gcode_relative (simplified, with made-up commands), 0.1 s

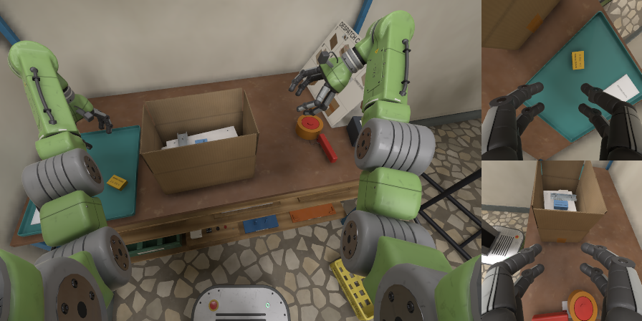R 639 -179 291, -2 66 -75, 97 19 14, 60, tips 19 -38 147, 18 38 146, -18 38 146, -18 -38 146. L 580 468 197, 1 -1 -100, -84 54 -1, 57, tips 19 37 146, 18 -36 146, -18 -36 146, -18 37 146. Base. Head 0 55. Camera 107 1 736, 57 0 -82, 0 -100 0

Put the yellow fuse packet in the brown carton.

T2 G91 G1 X-15.5 Y-4.8 Z-21.6 A0.0 B0.0 C1.5 S57.4
